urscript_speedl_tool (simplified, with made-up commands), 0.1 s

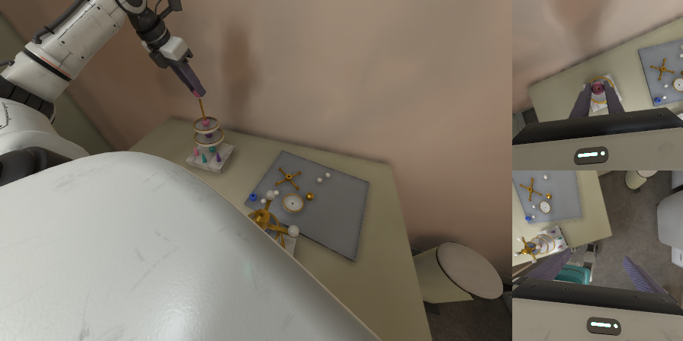R 308 88 -24, 0 100 0, 71 0 -70, 128. L -199 255 585, 25 90 36, 82 0 -58, 30. Base. Head 45 49. Camera 562, 0 75 66, 100 0 0

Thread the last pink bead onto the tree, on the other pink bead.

right: speedl(in_tool([0.000, 0.000, 0.000, 0.00, 0.00, 0.00]), a=5)
right: rq_move(0)
left: speedl(in_tool([-0.018, 0.000, 0.038, 0.00, 0.00, 0.00]), a=5)
left: rq_move(211)
set_base([0.000, 0.000, 0.00])
set_head([0.00, 0.00])
